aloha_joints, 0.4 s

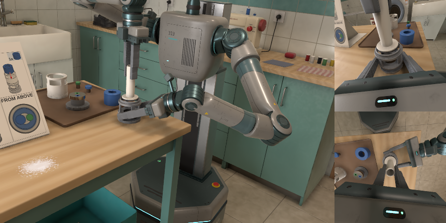R joints 112 8 -93 86 -68 92 -82, 572 60 170, 0 0 -100, 34 94 0, 29. L joints 41 43 -41 115 94 -54 148, 572 53 26, 17 -90 -41, -98 -18 0, 83. Torso joints 594. Base. Camera 1387 708 473, -79 -47 -38, -54 84 8
[0.721, 0.743, -0.709, 2.012, 1.639, -0.946, 2.579, 0.65, 1.959, 0.132, -1.624, 1.499, -1.188, 1.598, -1.429, 0.22, 0.594, 0.000, 0.000, 0.000]

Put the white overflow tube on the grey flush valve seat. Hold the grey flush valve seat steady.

[0.720, 0.743, -0.709, 2.010, 1.640, -0.946, 2.578, 0.57, 1.918, 0.139, -1.670, 1.546, -1.227, 1.533, -1.407, 0.00, 0.594, 0.000, 0.000, 0.000]
